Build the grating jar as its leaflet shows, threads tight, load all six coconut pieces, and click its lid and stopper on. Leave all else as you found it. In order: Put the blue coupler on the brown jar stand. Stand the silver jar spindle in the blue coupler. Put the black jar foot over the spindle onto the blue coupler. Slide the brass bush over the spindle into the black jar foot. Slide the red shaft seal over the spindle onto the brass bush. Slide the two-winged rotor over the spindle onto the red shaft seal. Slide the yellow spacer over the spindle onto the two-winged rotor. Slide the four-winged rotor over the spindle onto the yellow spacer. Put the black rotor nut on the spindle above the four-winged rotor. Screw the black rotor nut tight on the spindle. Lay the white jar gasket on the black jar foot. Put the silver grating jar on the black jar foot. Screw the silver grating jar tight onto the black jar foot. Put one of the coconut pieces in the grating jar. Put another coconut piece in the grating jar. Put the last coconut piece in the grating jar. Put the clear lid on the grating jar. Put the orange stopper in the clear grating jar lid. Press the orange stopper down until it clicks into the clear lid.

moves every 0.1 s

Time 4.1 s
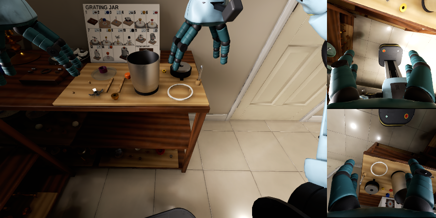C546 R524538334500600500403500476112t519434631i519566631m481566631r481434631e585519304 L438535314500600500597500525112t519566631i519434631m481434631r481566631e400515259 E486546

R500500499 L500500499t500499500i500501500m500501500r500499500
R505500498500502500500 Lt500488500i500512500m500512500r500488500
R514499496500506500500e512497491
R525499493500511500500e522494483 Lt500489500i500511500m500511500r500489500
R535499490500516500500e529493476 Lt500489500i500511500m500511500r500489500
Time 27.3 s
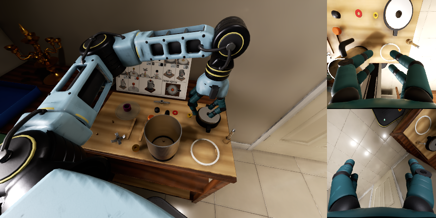C549 R607537258500600500453500588112t519434631i519566631m481566631r481434631e611518191 L539583323498600499598501480035t519525631i519474631m481475631r481525631e465543336 E533549

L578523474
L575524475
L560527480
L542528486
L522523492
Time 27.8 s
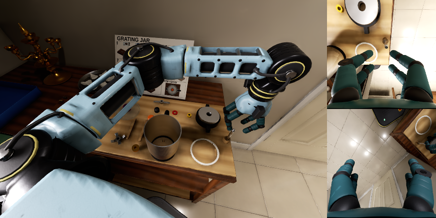C549 R607537258500600500453500588112t519434631i519566631m481566631r481434631e611518191 L565593315498600499598502480035t519525631i519474631m481475631r481525631e491546327 E533549

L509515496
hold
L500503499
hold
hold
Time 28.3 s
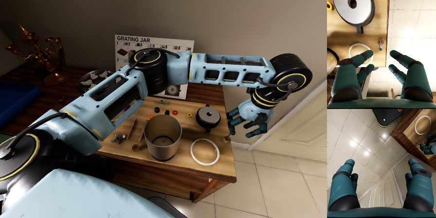C549 R607537258500600500452500588112t519434631i519566631m481566631r481434631e611518191 L568597314500600500598500480035t519525631i519474631m481475631r481525631e493548325 E533549

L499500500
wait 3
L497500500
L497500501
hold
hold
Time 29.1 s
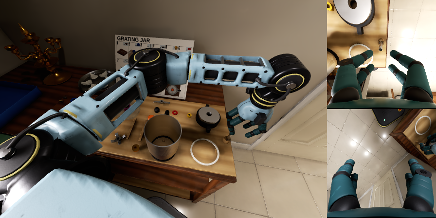C549 R607537258500600500453500588112t519434631i519566631m481566631r481434631e611518191 L568597314500600500598500480035t519525631i519474631m481475631r481525631e492548326 E533549

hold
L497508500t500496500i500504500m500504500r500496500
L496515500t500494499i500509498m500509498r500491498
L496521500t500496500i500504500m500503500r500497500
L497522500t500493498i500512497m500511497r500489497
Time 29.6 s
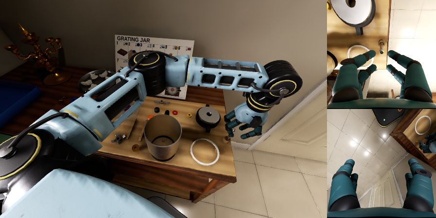C549 R607537258500600500453500588112t519434631i519566631m481566631r481434631e611518191 L568602314500600500598500480024t519520630i519480630m481480630r481520630e492550326 E533549

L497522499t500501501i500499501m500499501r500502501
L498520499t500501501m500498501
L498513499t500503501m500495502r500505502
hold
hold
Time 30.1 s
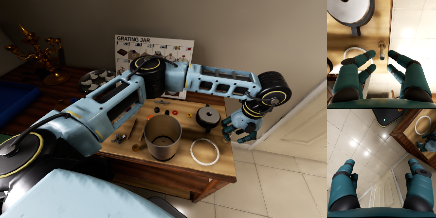C549 R607537258500600500453500588112t519434631i519566631m481566631r481434631e611518191 L567608314500600500598500480025t519521631i519480631m481480631r481521631e492553327 E533549

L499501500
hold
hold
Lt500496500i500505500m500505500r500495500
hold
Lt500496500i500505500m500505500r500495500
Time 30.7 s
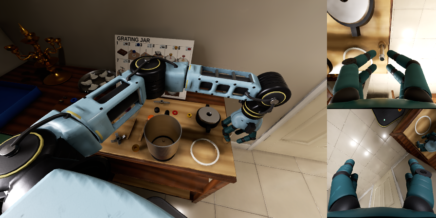C549 R607537258500600500453500588112t519434631i519566631m481566631r481434631e611518191 L567608314500600500598500480020t519518631i519482631m481482631r481518631e492553327 E533549

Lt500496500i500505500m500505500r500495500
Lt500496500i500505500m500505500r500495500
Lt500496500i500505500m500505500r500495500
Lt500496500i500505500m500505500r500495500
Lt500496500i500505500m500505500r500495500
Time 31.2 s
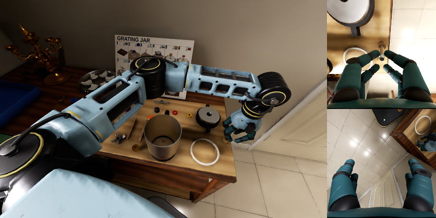C549 R607537258500600500453500588112t519434631i519566631m481566631r481434631e611518191 L567608314500600500598500480008t519513631i519489631m481489631r481511631e492553327 E533549

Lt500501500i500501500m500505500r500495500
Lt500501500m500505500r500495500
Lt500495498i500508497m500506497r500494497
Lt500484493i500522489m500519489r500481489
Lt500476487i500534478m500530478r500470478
